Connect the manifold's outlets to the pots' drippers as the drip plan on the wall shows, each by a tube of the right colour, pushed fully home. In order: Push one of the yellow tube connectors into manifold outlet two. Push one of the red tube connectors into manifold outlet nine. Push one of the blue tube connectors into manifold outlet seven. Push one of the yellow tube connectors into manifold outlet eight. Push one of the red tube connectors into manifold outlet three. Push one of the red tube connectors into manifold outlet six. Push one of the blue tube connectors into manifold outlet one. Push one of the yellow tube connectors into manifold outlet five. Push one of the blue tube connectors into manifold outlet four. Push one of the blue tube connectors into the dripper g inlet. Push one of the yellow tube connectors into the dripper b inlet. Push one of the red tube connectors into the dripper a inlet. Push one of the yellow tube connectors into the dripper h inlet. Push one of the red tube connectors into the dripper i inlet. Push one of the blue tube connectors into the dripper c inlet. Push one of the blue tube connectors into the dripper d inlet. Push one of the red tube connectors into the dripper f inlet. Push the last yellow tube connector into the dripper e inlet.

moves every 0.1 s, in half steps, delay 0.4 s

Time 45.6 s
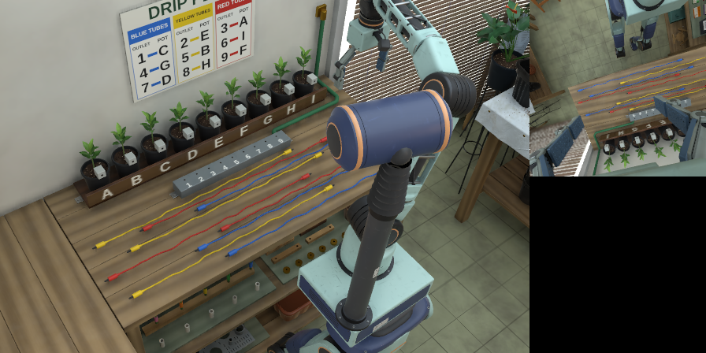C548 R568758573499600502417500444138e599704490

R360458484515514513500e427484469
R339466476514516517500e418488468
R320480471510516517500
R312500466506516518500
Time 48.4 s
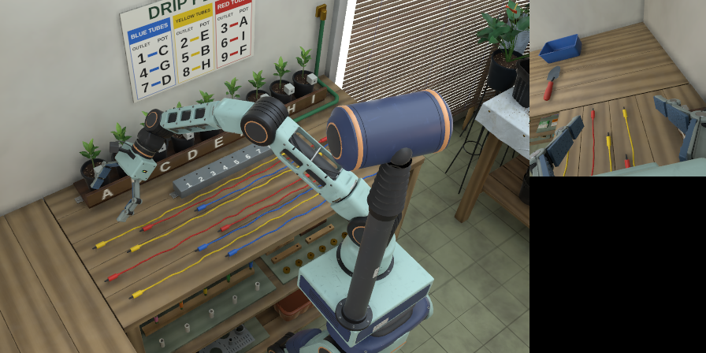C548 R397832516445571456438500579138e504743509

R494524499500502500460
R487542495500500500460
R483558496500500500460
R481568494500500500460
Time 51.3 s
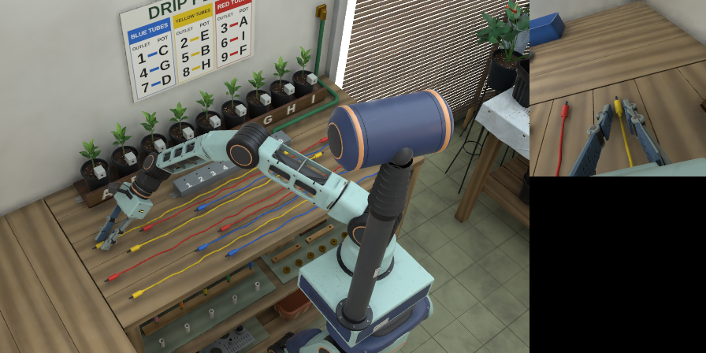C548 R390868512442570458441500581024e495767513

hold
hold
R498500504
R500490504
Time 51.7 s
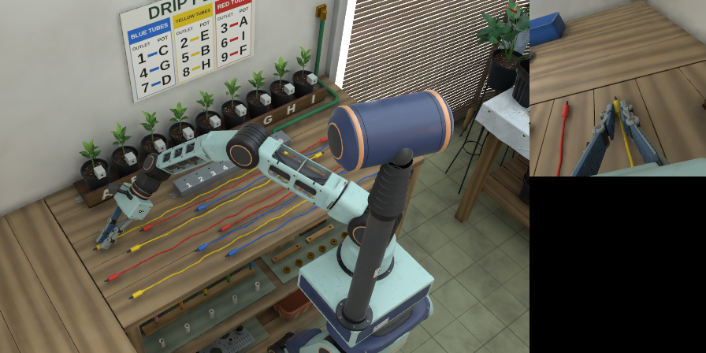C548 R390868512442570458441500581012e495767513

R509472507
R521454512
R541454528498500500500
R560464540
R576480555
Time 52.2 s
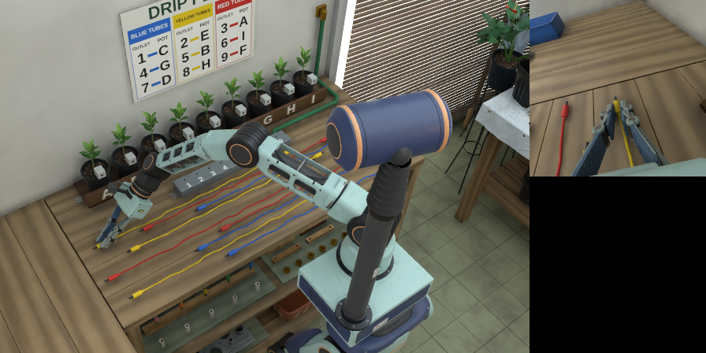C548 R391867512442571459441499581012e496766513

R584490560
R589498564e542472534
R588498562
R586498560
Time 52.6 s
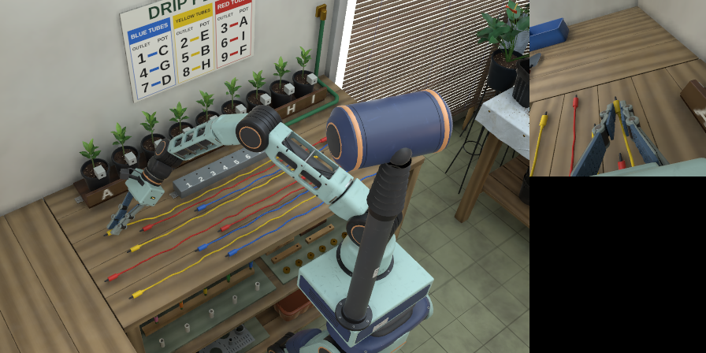C548 R403858521441570459442499582012e504753518

R589498564
R587498564
R586498562
R580496554502498496500
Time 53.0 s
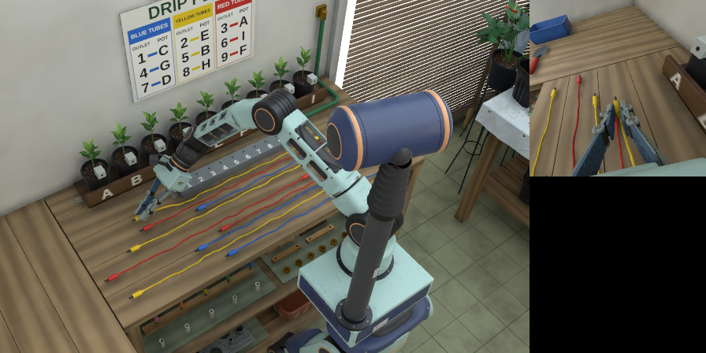C548 R422858534441570459442499581012e514747526

R571492551505498493500
R550486535513496487500
R530478523518496480500
R515474513524496474500
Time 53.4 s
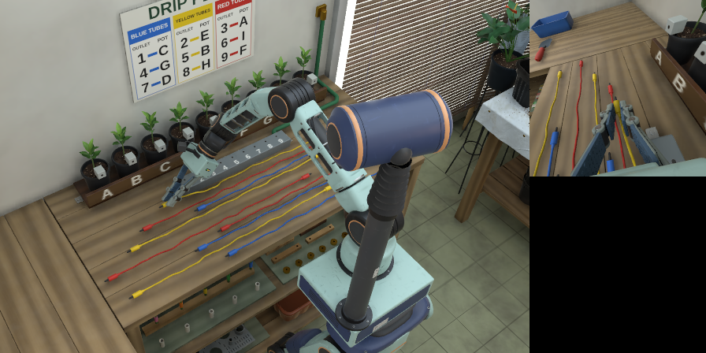C548 R439857546442570459442499581012e521745531

R511472511525496471500
R510472515527496471500
R508476519526496473500
R506478523526494473500
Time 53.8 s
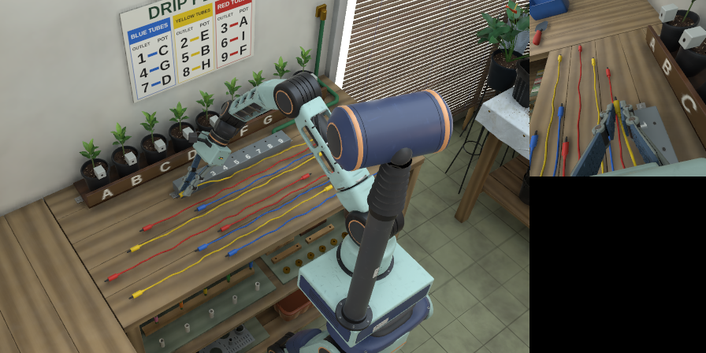C548 R448853553451580465440498580012e524739529

R508480523527494471500
R506478523527496471500
R506478523526496473500
R509480525526496473500
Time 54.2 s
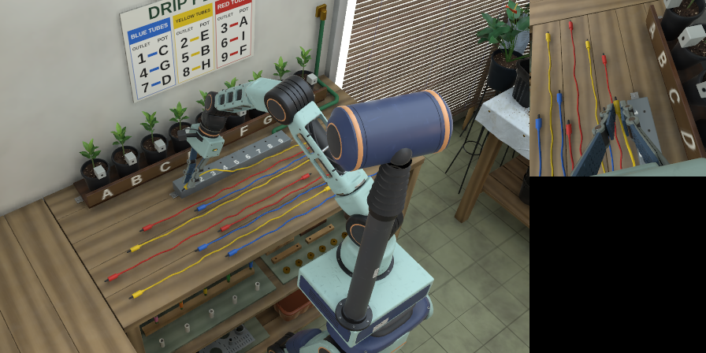C548 R451848557469593480437495577012e518732516

R508484523527496471500
R504488522527494471500
R500496520526494473500
R498506518526496473500
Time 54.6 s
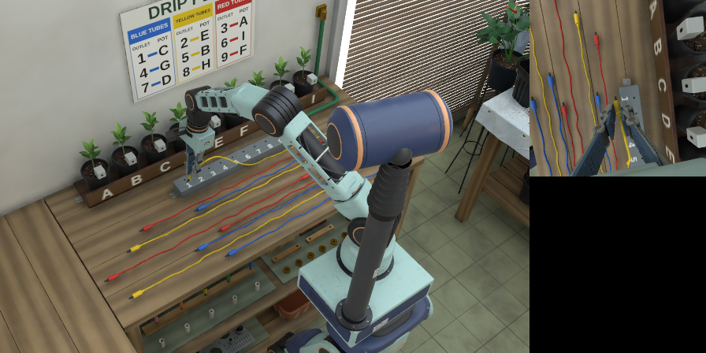C548 R453843562490599498433494574012e511732506

R498512516526496473500
R496514517528494473500
R496512519527494471500
R494512517525496471500
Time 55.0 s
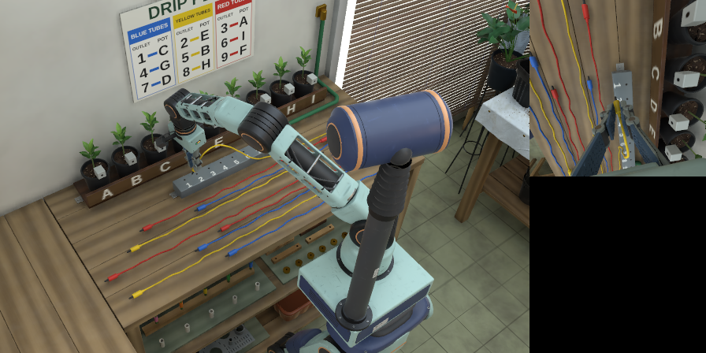C548 R454841567510598518429495570012e503737497

R494514517526496473500
R496514519526496473500
R496514517524496476500
R497520512518496482500
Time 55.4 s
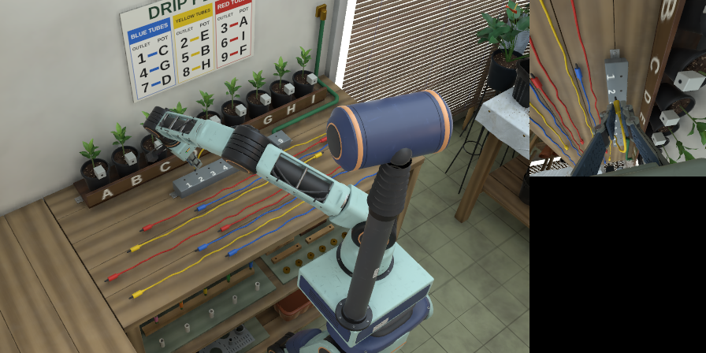C548 R453844571531587538425497566012e492752489

R499524506511496489500
R500524502506498495500
R500522502
R500514500
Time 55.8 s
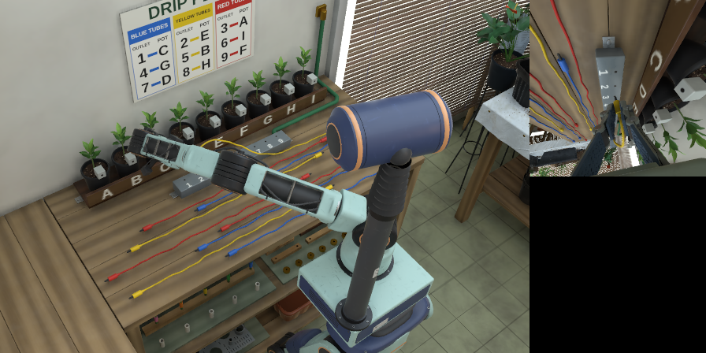C548 R452848574544573553423500564012e486767486

R500508500
hold
hold
hold
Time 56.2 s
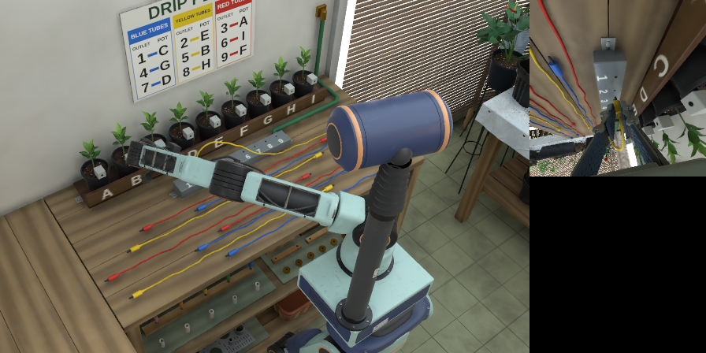C548 R452852575545571555423500563012e485771486

R500502500502500500500
R498506500504500502500
R498514498
R500520498
R500522500
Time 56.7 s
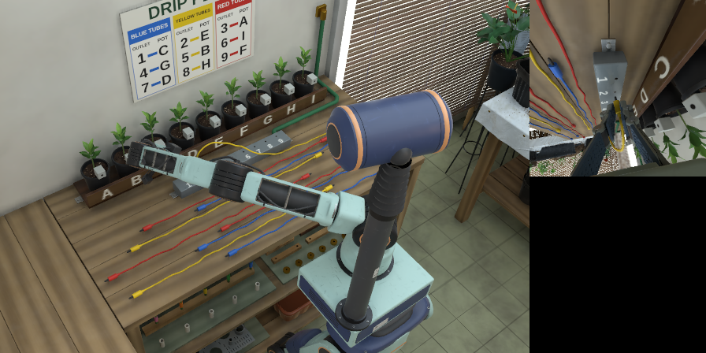C548 R452852575545571555423499563012e485771486

R498522500
R500526500
R500528500
R500526500
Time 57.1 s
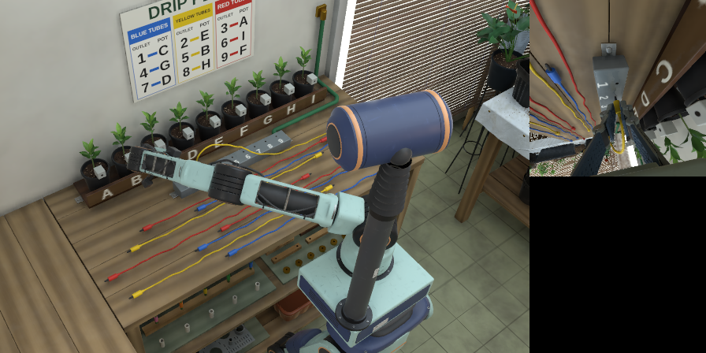C548 R452856575544570556423498563012e485773485

R498526498498500502500
hold
hold
R498514498
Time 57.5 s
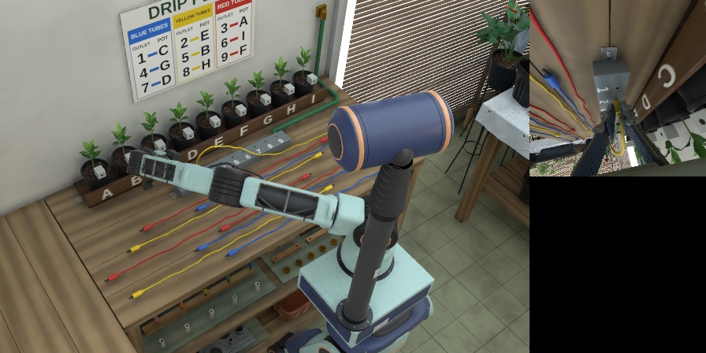C548 R451858575545569557423498563012e484776486

R498510498
R500504500
R500498502
hold
hold
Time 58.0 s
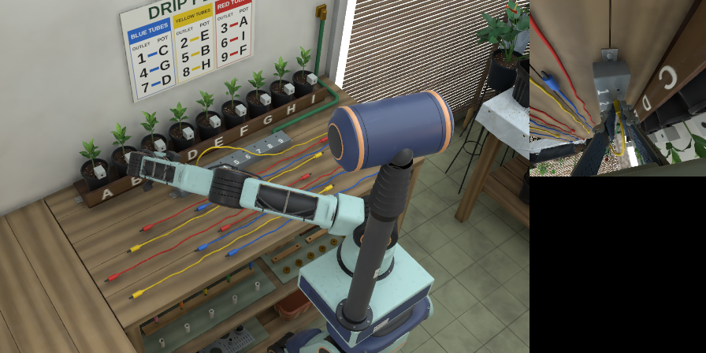C548 R451859575545569557423497563012e484776486

hold
hold
R500496502
hold
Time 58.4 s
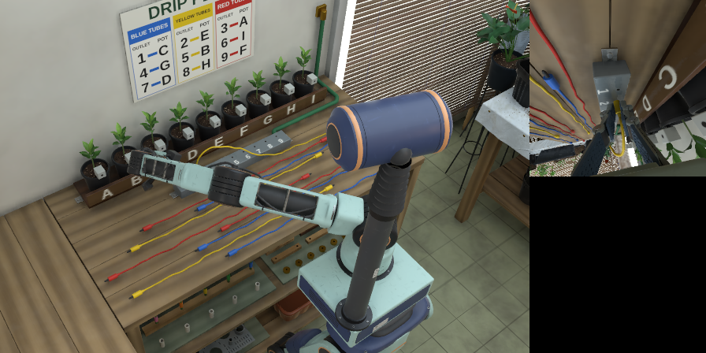C548 R451858575544570556423498563012e484775486

hold
R498496500502500500513
hold
R500500500
hold
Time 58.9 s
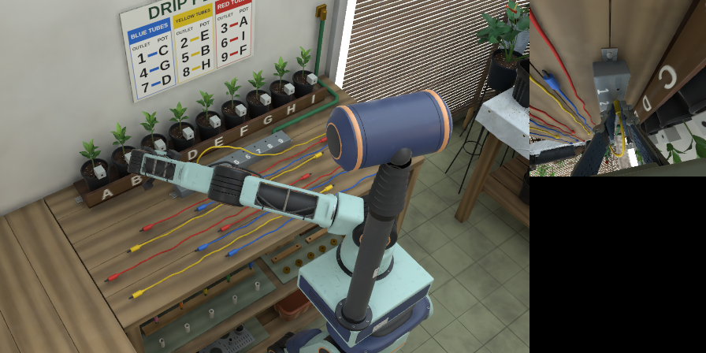C548 R451858575544570556423498563012e485775486

R498498496
R493492491
R486476481498496500500
R479456470494492501500
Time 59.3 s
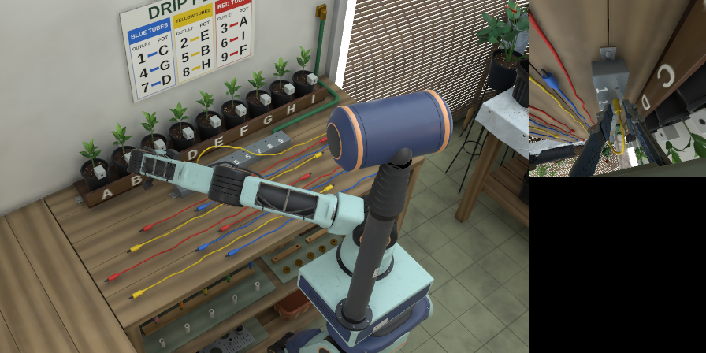C548 R451858575544570557423497563026e485775486

R479436468490486499500
R490420477488480497500
R510412495484476498500
R533416513482474498500
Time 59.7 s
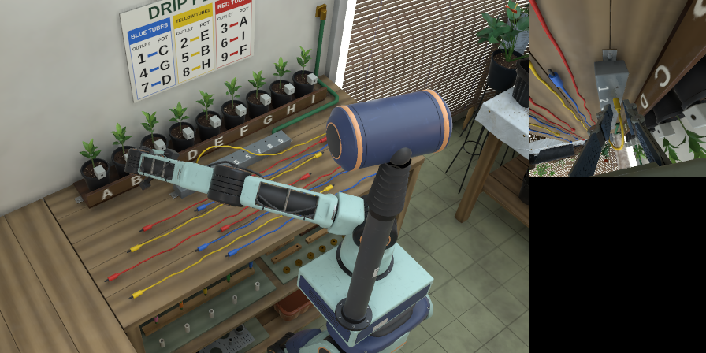C548 R449854572543570557422498562026e485773484

R559436530482474498500
R578464541484474498500
R591486547484474500500
R597500549484472500500
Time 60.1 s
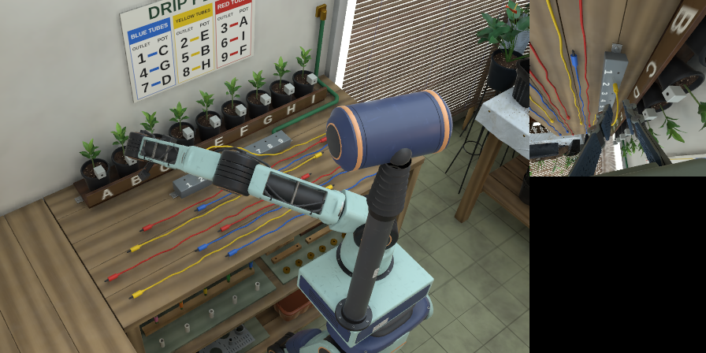C548 R450835570533577555412505546026e491751480

R597506549482474498500
R597506549482474498500
R597504549484474498500
R599504549484474498500
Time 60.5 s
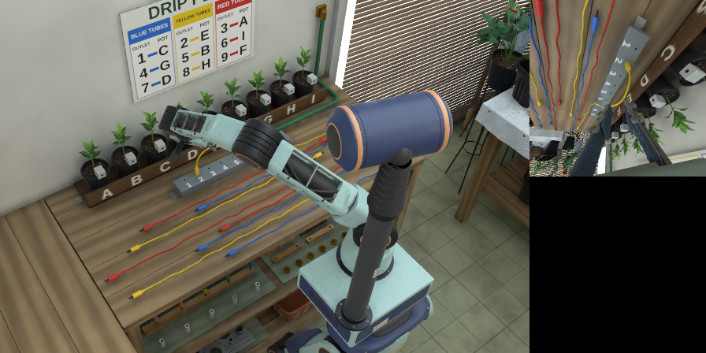C548 R469831579523583551404510526026e504732484

R599504549484474498500
R601506550482474498500
R601504548482474500500
R599504549482474500500
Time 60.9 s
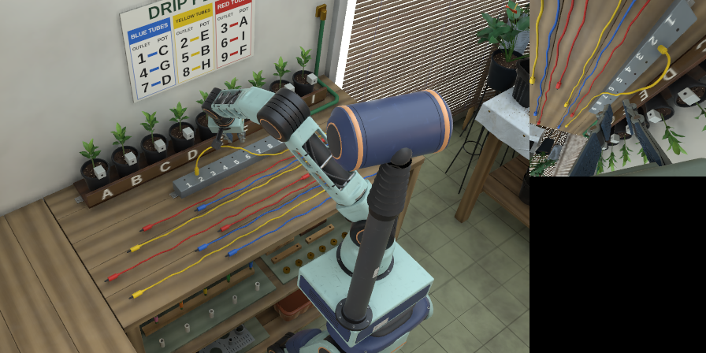C548 R487832588516588545401513508026e514724493

R601506550484472498500
R601506550484472498500
R597504549484474500500
R601504550482474500500
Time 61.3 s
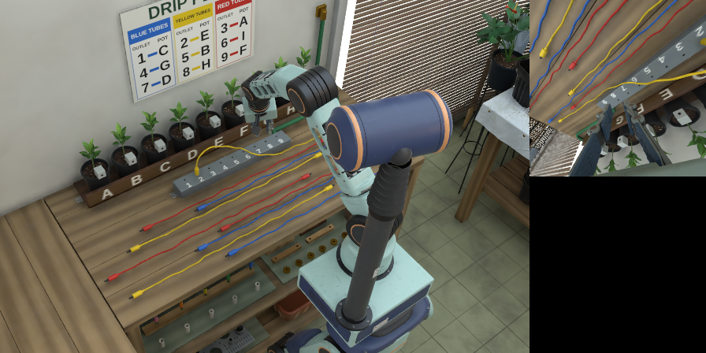C548 R511833600507594534402514484026e534717510

R601510550482472498500
R597516549484472498500
R585530546484472500500
R575552543484472500500
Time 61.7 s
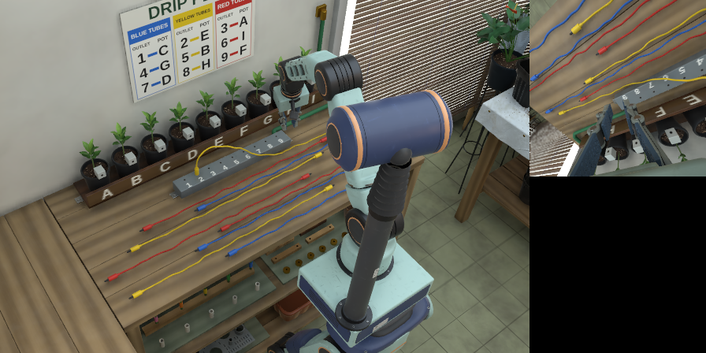C548 R530834610503597525407512466026e546717520

R560556538484474498500
R547540532485474495500
R530514521487472493500
R515494511491470491500
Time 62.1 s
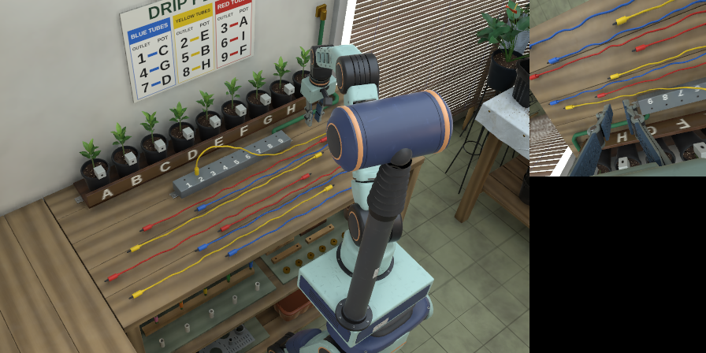C548 R550839620500599512416506446026e559725534

R504490504495470486500
R502500500498468480500
R500512500498468478500
R500514502500468478500
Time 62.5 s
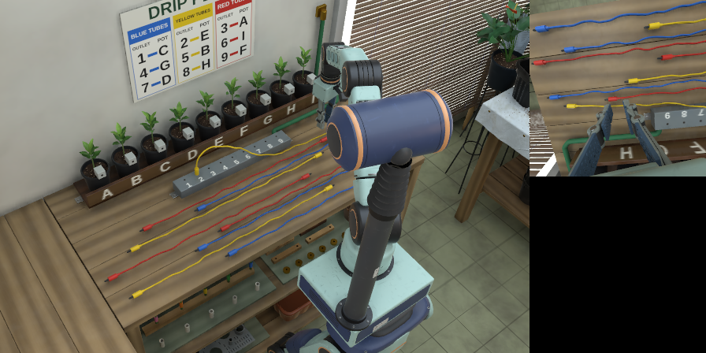C548 R559845626502600501430502429026e565738545

R502512502500468480500
R500512500500466480500
R500514500498468480500
R500514500498468478500
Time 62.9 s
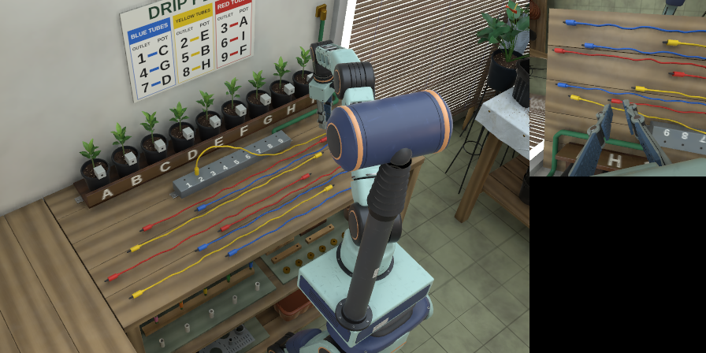C548 R559846626517598501452509413026e559741546

R502514500500468478500
R500514500500466478500
R500514500500466480500
R500514502498468480500
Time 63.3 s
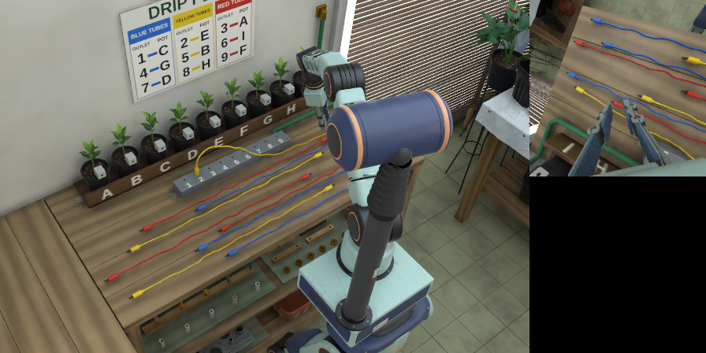C548 R560849626531595506477513404026e553742546

R500512502498466478500
R500512500500466478500
R500512500500468480500
R500512502500468480500
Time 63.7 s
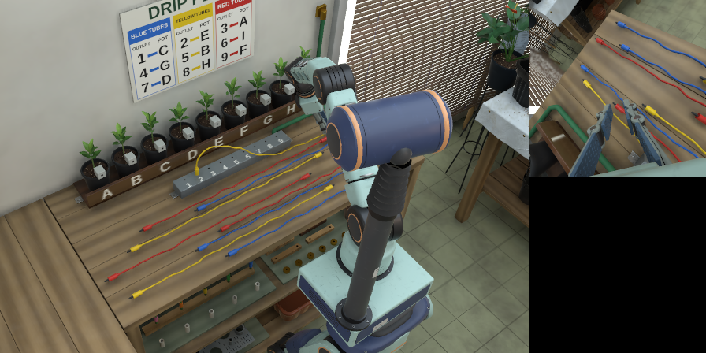C548 R560852626543589514503514401026e547742544

R500514502498466480500
R498514500498468480500e460506484
R500514500500468480500
R498514500500468480500
